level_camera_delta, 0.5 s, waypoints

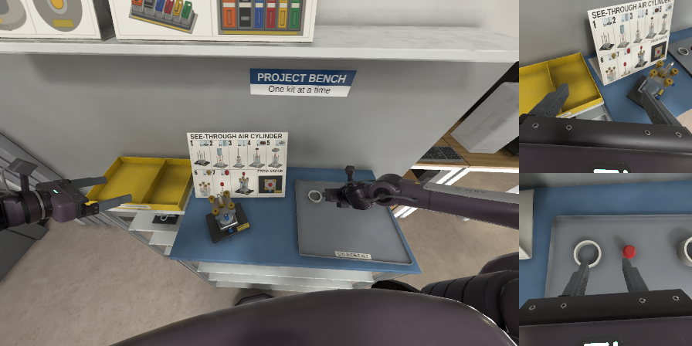R 301 605 399, 1 82 57, 100 -1 0, 50. L -404 393 276, 42 57 70, 86 0 -51, 110. Base. Camera 702, 0 76 65, 100 0 0

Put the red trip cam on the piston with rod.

R549514513508513501500 L500500500500500500500 B500500500
